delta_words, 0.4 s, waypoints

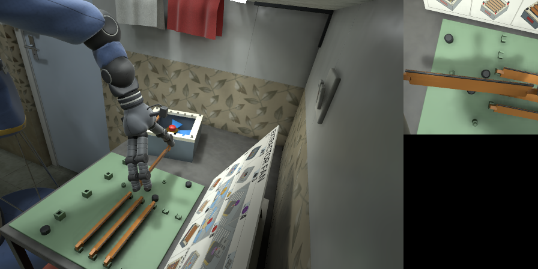R -80 402 514, 40 91 -11, -23 -1 -97, 152, tips 0 -106 167, 15 102 171, -15 106 169. Base. Camera 521, 6 50 86, 99 -11 0

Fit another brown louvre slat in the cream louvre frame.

R left 5 up 19 away 95 ccw 3 tipright 3t500503501i500500500m500497501 B500500500
